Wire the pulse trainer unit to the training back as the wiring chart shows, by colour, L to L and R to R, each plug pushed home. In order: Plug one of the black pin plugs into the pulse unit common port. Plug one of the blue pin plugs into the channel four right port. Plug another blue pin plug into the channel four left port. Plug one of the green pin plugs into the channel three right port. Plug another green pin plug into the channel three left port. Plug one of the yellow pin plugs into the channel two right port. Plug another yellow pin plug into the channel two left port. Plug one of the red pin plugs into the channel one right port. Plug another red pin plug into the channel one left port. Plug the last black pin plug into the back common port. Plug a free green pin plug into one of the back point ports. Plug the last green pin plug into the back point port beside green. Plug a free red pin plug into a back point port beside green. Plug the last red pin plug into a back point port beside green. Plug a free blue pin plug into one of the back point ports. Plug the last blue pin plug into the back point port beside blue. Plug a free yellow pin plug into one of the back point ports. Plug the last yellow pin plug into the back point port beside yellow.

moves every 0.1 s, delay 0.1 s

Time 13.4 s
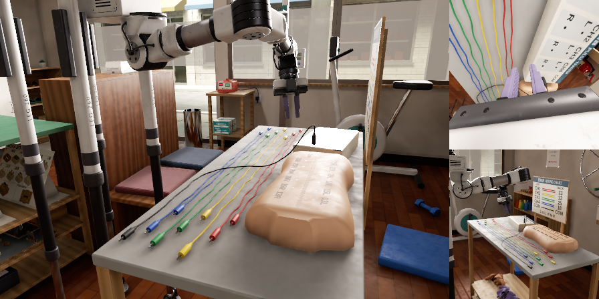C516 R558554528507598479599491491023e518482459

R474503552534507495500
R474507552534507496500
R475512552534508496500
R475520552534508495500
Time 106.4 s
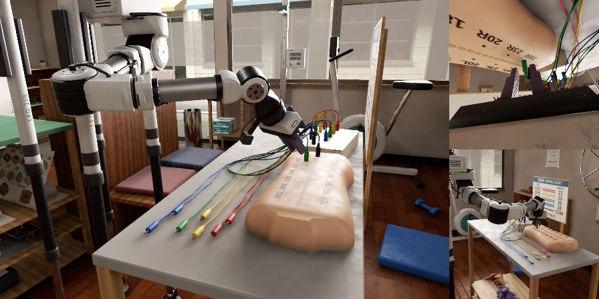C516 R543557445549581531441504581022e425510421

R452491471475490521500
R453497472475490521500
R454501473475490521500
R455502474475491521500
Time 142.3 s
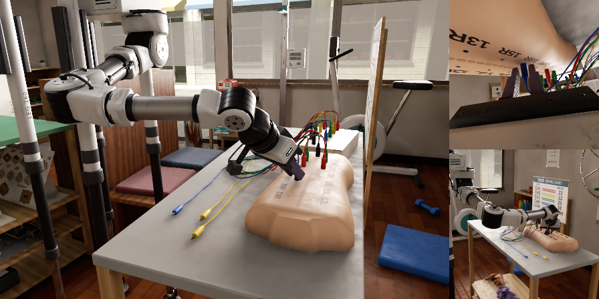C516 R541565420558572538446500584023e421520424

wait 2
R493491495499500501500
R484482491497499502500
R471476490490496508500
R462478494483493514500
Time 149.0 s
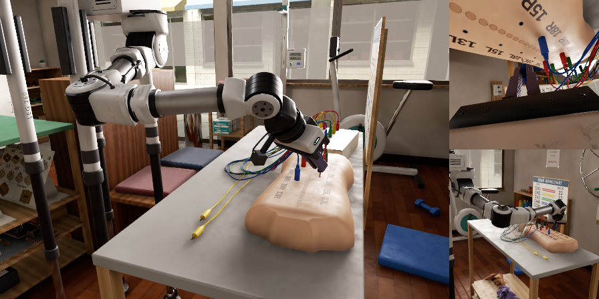C516 R553559416558572537446500584011e433522422

R500501501
R500504500
R499508500
R499508500
R500506500
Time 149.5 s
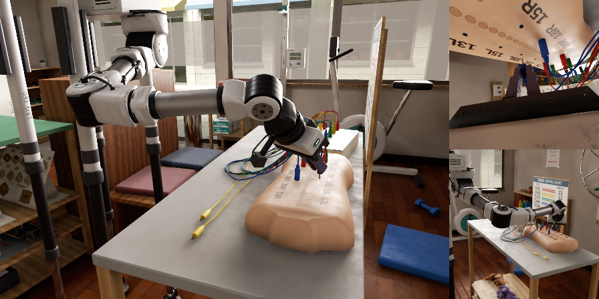C516 R552561416558573537446500584011e433523422

R500504500
R500505500
R500508500
R500511501
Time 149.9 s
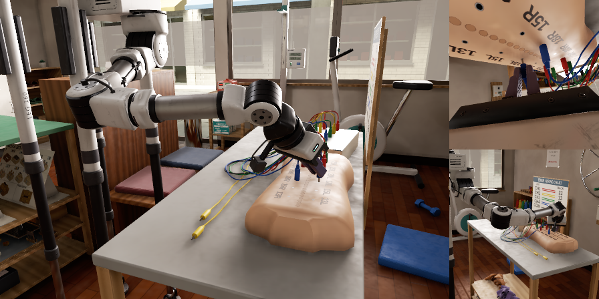C516 R552563416558572537446500584011e433524423

R500514501
R500513501
R501512501500500501500
hold
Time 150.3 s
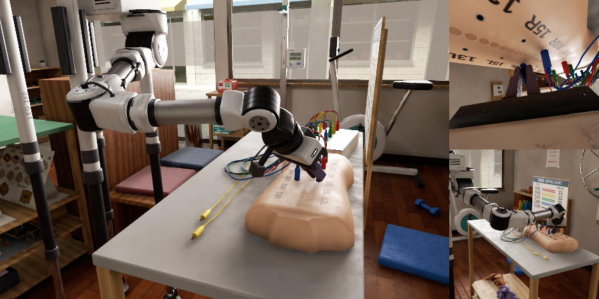C516 R552566416559572537446501584011e432525423

R501504501
R501500501
hold
hold
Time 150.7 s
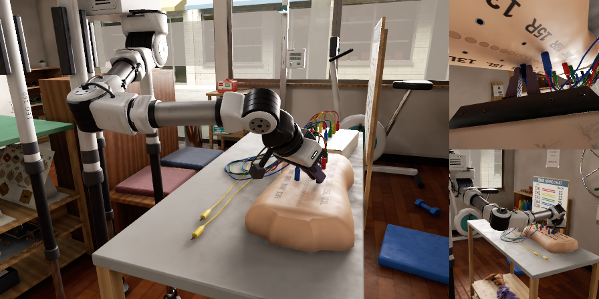C516 R552566416558572537446500584011e433525423

R501499501500500500512
hold
hold
hold
hold
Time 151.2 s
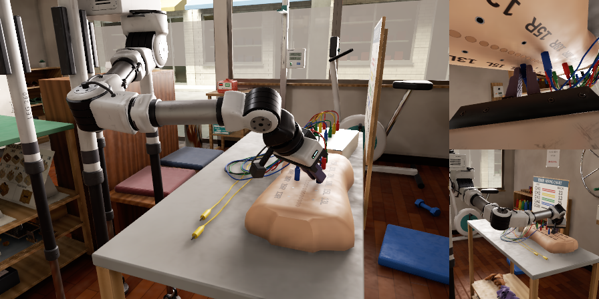C516 R552565416558572537446500584017e433525423

hold
hold
R499500499
hold
hold
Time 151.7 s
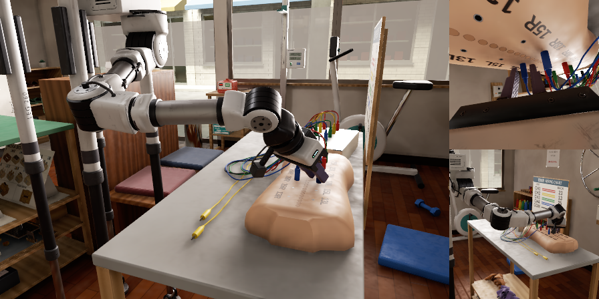C516 R552565416558572537446500584023e433525423

hold
R493491496499500501500
R485482491497499502500
R473476489490496508500
R464478492483493515500
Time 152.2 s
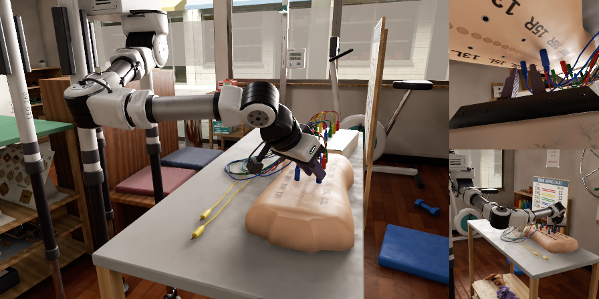C516 R548561414556574536445501584023e429519422

R459483497477491519500
R459490501476490520500
R459496504476490520500e494454497
R461499506476490521500e497456500
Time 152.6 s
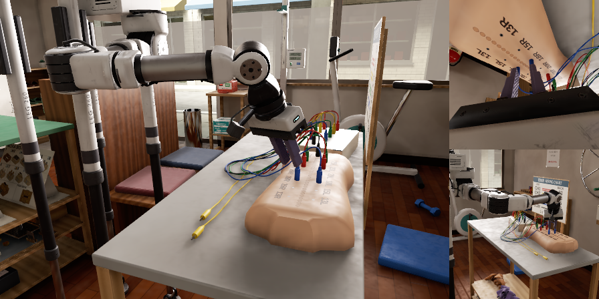C516 R533555413532594515434510574023e425498420

R462502507475490521500e501458501
R463505507475490521500
R464508507476490520500
R464512507476491520500
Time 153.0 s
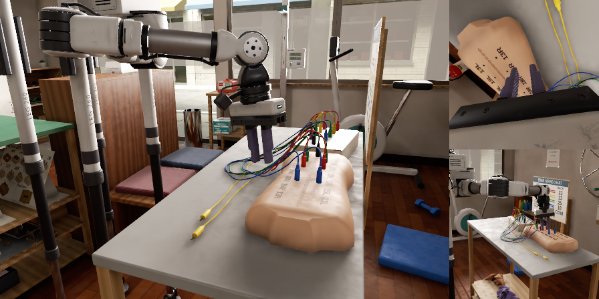C516 R517556416504599484421513561023e427483420

R465517507476491520500
R466522507476491520500
R468527507477490520500
R471529506478491519500
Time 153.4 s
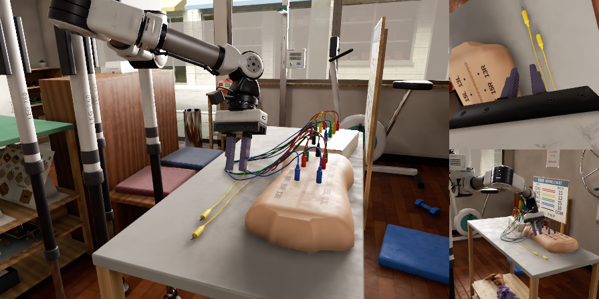C516 R503563418482586451412508546023e438476420

R476527505483493514500
R482522504489496509500
R490513503494498505500
hold
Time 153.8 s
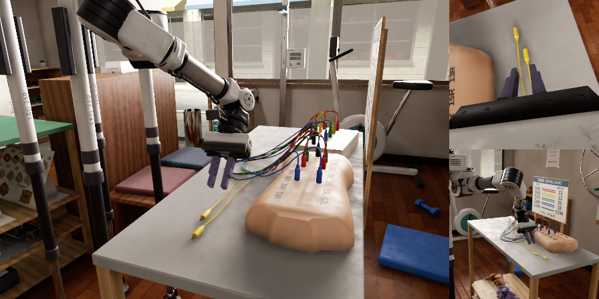C516 R495573420473569433407501537023e449481419

hold
R500500500
hold
R498501495501500500495
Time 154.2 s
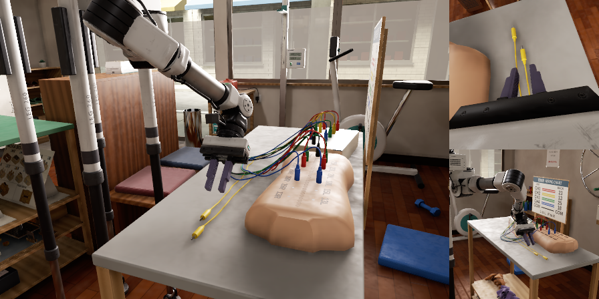C516 R494573420473568432407500537023e450481419

R494503487501501500500
R490507478
R488510472500501500500
R490513474500501500500
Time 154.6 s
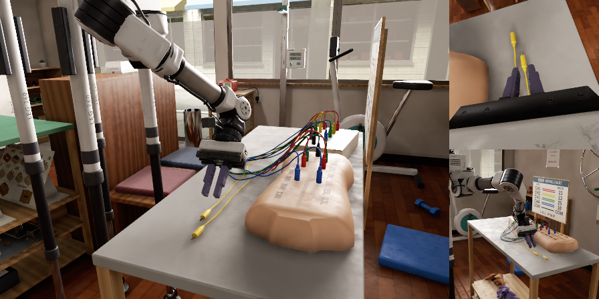C516 R491576413472568433408500538018e444481419

R493516483e490511498
R497515492e490519497
R499513498e491520497
R500508500e493514498
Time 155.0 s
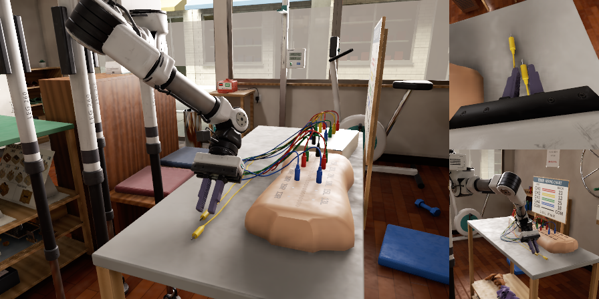C516 R489581408471569433408500539018e440487418

hold
hold
hold
R500502500501500500483
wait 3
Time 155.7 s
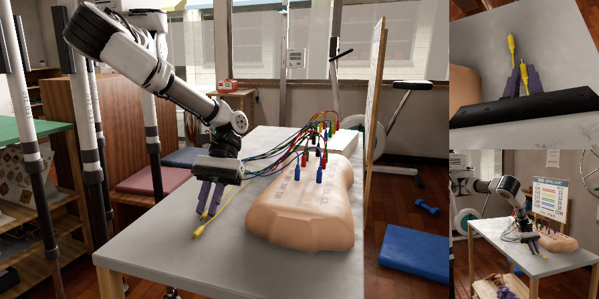C516 R489582408471568433408500539017e440488418

hold
hold
hold
hold
R501489500504501497500
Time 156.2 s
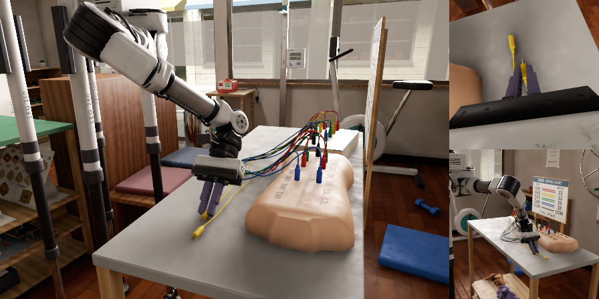C516 R489582408472568433408500539011e440488418

R503476500509504493500
R506462498516507486500
R508457497522509482500
R514457494526510479500
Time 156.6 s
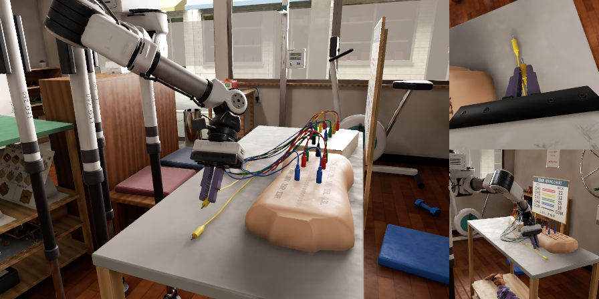C516 R491569407479584450412506547011e425479421

R521462492527510478500
R528470490527510477500
R532477488526510477500
R535486486526511477500
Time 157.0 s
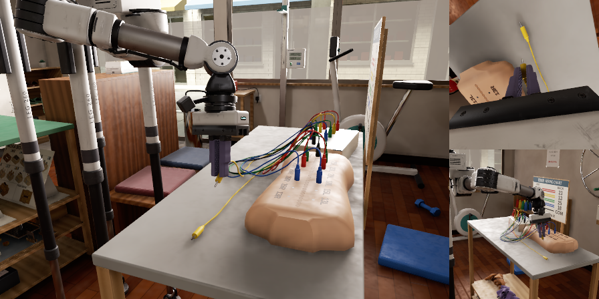C516 R501556404503599486422512562011e411482425

R538492485527511478500
R540497486527510478500
R542499487526510478500
R544504491525510478500e517553497
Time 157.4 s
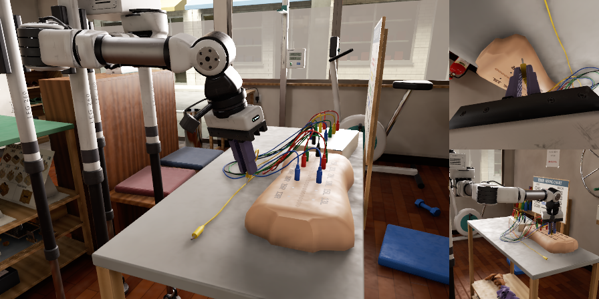C516 R519554398538590523437507577011e414499423

R544507495524510479500
R537511503519508484500
R527512508512505490500
R514509507505502495500
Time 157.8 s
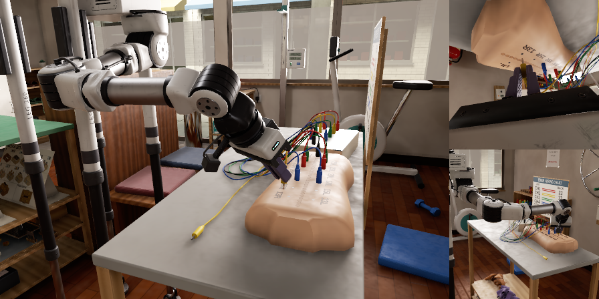C516 R531558398556574537445500583011e421515423

hold
hold
hold
R500500501
R500502501
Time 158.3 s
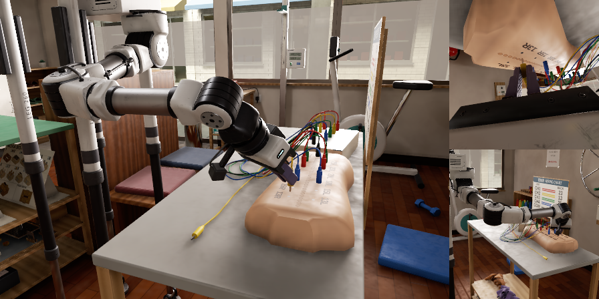C516 R533559399557573538445500584011e421517423

R499505501
R498507500501500499500
R499507500
R500505500
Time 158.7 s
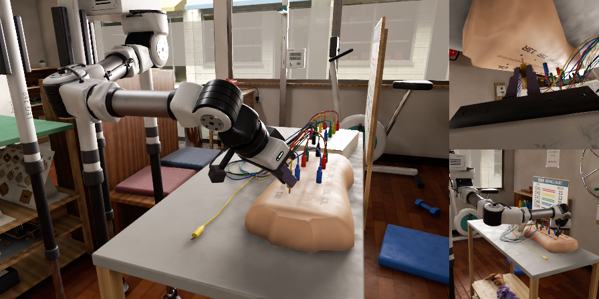C516 R532561399558572538445500584011e421519424

R500504501
R500505500
R500506500
hold
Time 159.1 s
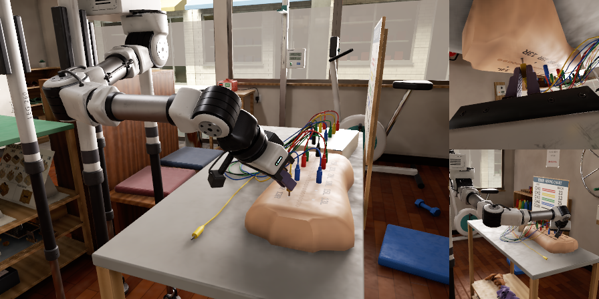C516 R532562399558572538445500584011e421519424

R501504501
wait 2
R501501501
R501498501
R501493501
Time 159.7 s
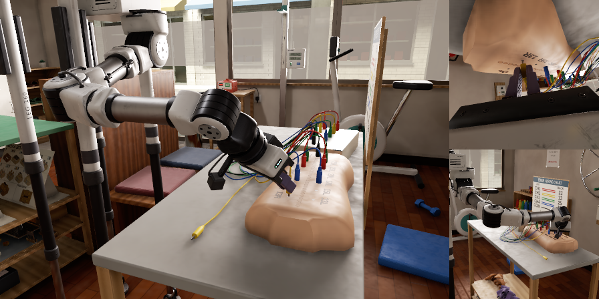C516 R532563399558572538445500584011e421519424

R501490501500500500500
R501489501
R500491500
hold
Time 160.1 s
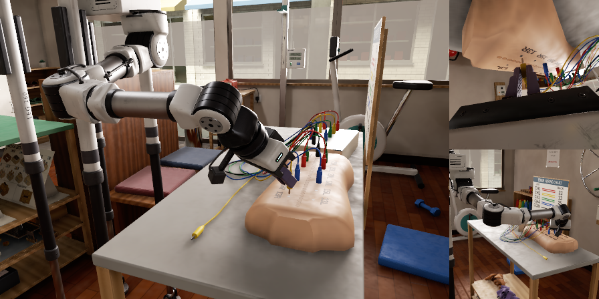C516 R532560400558572538445500584011e421517423

hold
hold
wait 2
R500504499
R500508499500500499500
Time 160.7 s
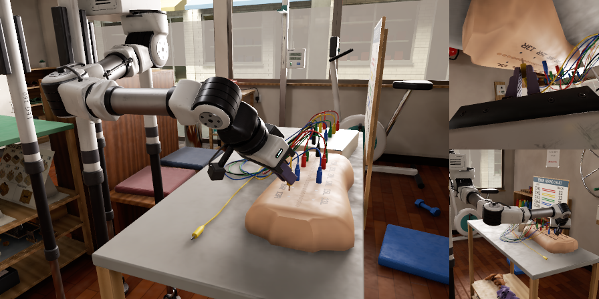C516 R532559399558572538445500584011e421517423

R500508499
R499506500
R500504500
R500504500
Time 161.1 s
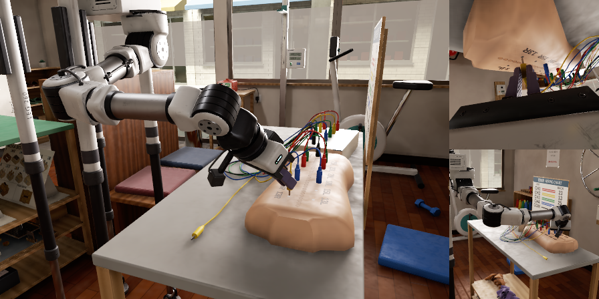C516 R532562399559572538445500584011e421519424

R500505500
R500506500
hold
hold
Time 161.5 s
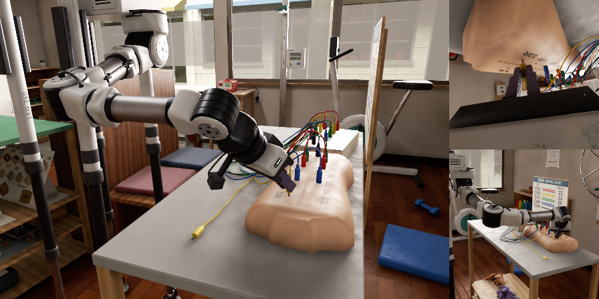C516 R532563399559571538445500584011e421520424

hold
R500500500
R500498500
R500494500
R500491500
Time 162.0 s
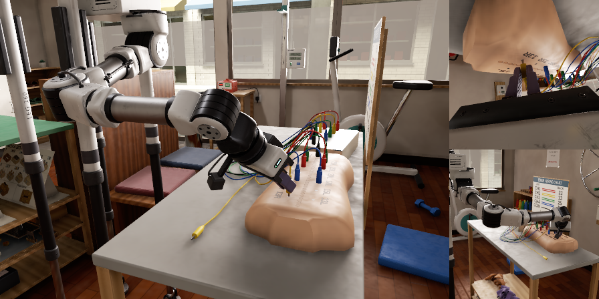C516 R532562399558572538445500584011e421519424

R500490500
R500491500
hold
hold
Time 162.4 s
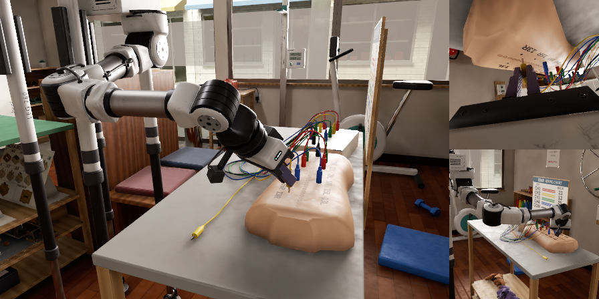C516 R532559399558572538445500584011e420517423

hold
hold
R501504500
R501508500
R501509500500501500500
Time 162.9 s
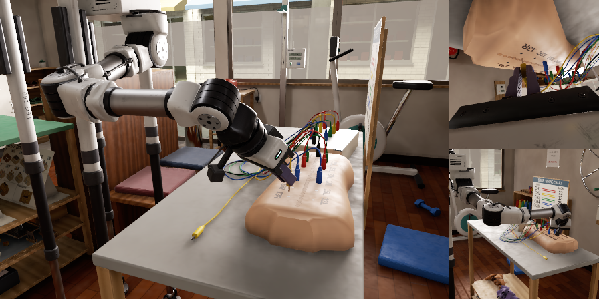C516 R532560399558572538445500584011e421518423

R500506500
R500504500
R500504500
R500505500
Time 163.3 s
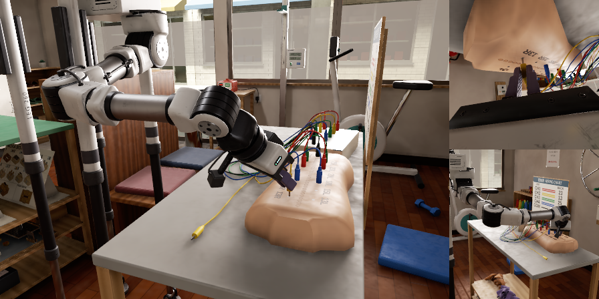C516 R532562399559572538446500584011e421519424

R500506500
R500506500
hold
hold
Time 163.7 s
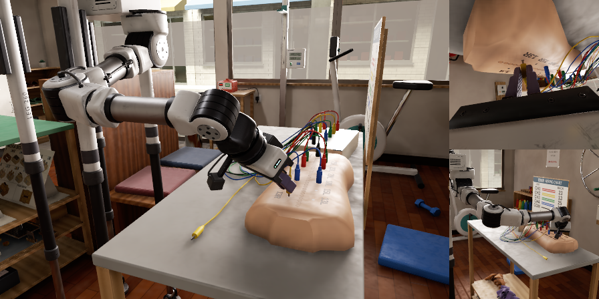C516 R532563399559571538446500584011e421519424

R501506500
R501508500
R501511500
R501511500
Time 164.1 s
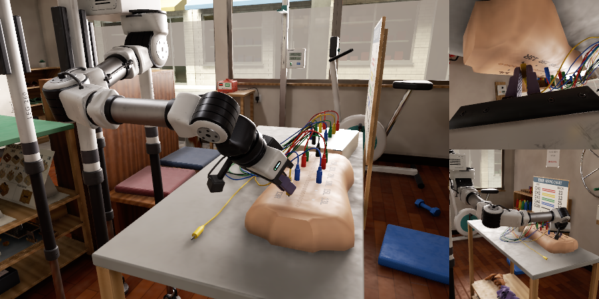C516 R532564399559571538446500584011e421520424

R501507500499500501500
R501500500
R501499500
hold
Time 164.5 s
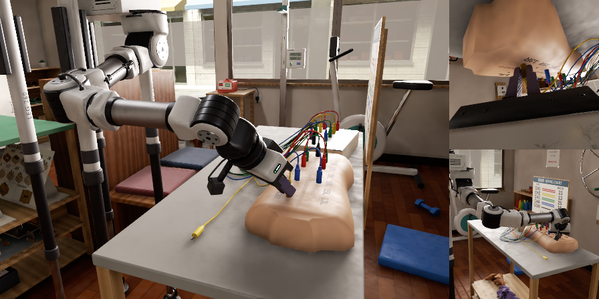C516 R532565399559572537446500584011e421520424

hold
R501499500500500500512
hold
hold
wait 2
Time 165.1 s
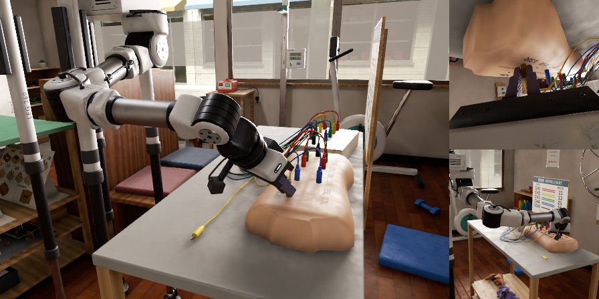C516 R532565399558572537446500584014e421520424

hold
hold
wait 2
R493491495499500500500
R485482491497499502500
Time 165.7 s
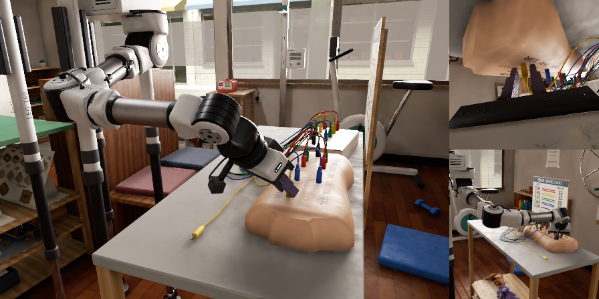C516 R532564399558572537446500584023e420519424

R477477489490496508500e491472496
R474479492482493515500e492460495
R471483496477491519500
R470489501476491520500
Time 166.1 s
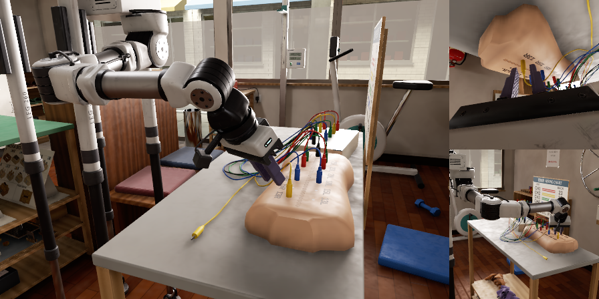C516 R522556395542587524439508579023e417505422

R469495504476490520500
R471498506476490521500
R472502507476491521500
R473506508476491520500
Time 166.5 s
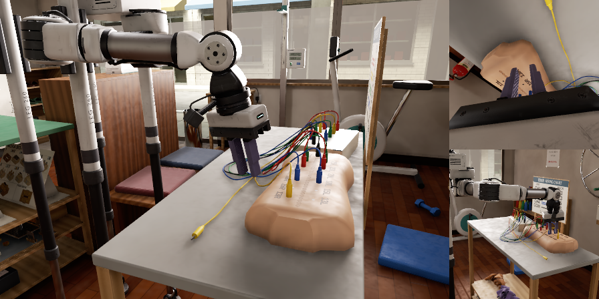C516 R510554398514599496426513566023e415487423

R474511508476490520500
R476515507476490520500
R478519506476491521500
R480523506476491520500
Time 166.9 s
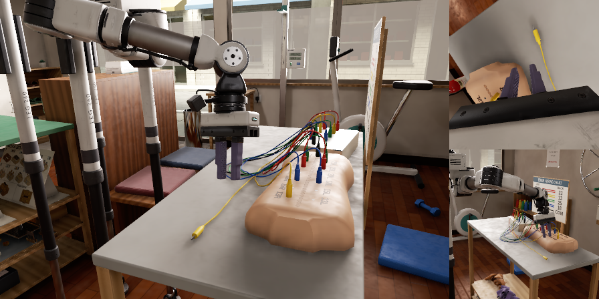C516 R500560400489593464415510552023e422476423

R482526506476491519500
R484527505478491518500
R487524504483493515500
R490520504489496510500
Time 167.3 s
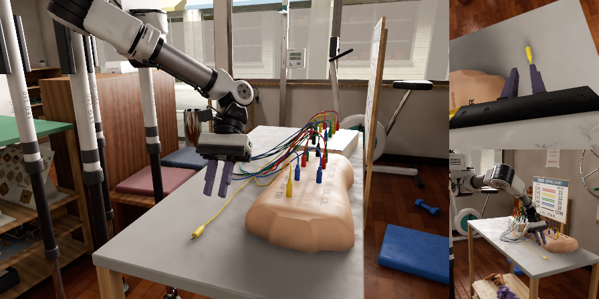C516 R494570402475573436408502539023e437477420

R494512503494498505500
R497505501
hold
hold
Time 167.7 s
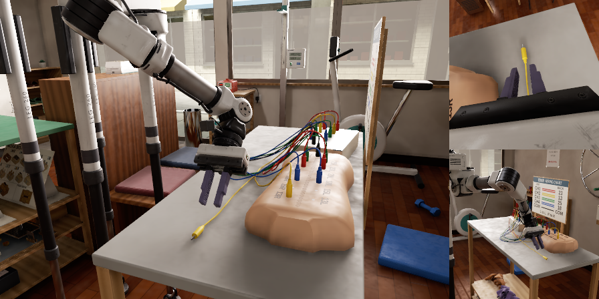C516 R492573403473568432407500537023e440479419

hold
R496502491500501500497
R492504482
R488508473500502500500
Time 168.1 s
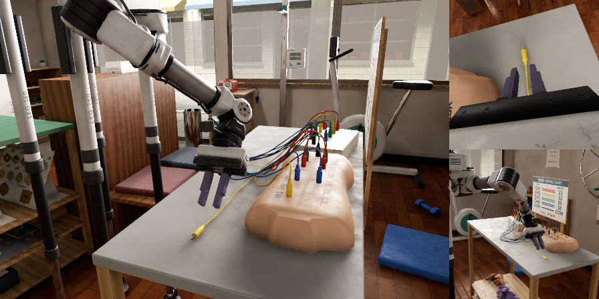C516 R490574399472568432408500538023e438480419

R488511472
R490515478501501500500
R494516487
R498514495
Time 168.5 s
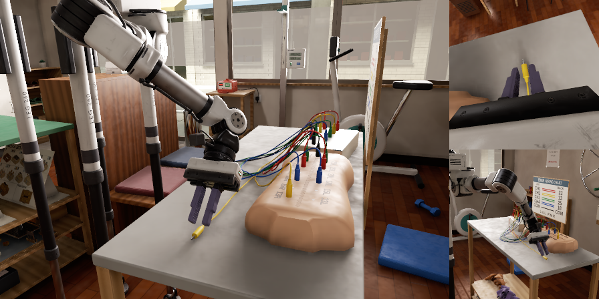C516 R487579390471569433408499540020e435482419

R500511499
hold
hold
R501502500500500500481
